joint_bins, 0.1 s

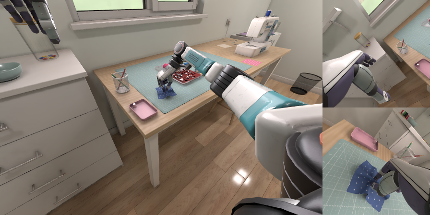R joints 73 50 -45 46 96 -90 -81, 614 -434 797, -1 -3 -100, 32 95 -3, 0, tips 16 40 121, 17 54 121, 7 33 75, -8 29 68, -17 31 59. L joints 127 16 -79 93 82 -99 76, 523 -49 1134, 0 0 -100, -100 0 0, 93, tips 15 10 122, 21 -103 119, 4 -105 123, -13 -106 119, -28 -102 98. Torso joints 266. Camera 148 -51 1180, 60 -46 -65, -61 -79 0

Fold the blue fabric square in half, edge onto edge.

128 129 128 129 128 128 129 1 128 129 128 128 128 128 128 128 127 128 128 127 128 128 127 128 128 128 128 128 128 128 255 128 128 128 128 128 128 128 128 128 128 128 128 128 128 128 128
